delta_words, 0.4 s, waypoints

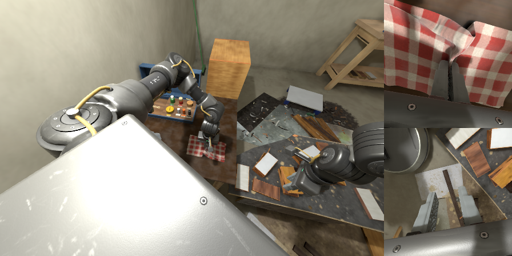R 360 504 106, 0 100 0, 68 0 74, 31. L 88 698 355, 0 100 0, -98 0 21, 4. Head 42 55. Camera 719, 0 82 57, 100 0 0

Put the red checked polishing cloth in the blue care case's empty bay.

R right 0 tipaway 0 L left 16 up 160 away 11 tipaway 0 open 3 E499500
